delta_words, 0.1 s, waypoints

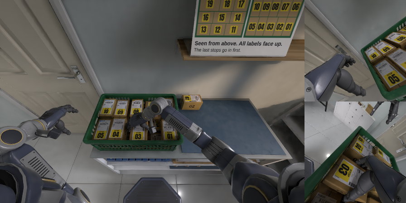R -81 616 301, 1 100 -1, -100 1 1, 96, tips 15 -15 122, 21 104 125, 3 105 126, -12 105 122, -28 100 105. L -382 472 272, 1 97 25, 1 25 -97, 90, tips 15 6 125, 21 -99 125, 4 -99 125, -13 -99 121, -28 -100 105. Base. Head 0 50. Camera 749, 0 77 64, 100 0 0

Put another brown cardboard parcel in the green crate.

R right 4 tipleft 8t500501501i500503499m500500500r500499500l500500500 L right 1 tipaway 0 open 1t500500500i500500501r500500500l500500500 B500499500 E501500
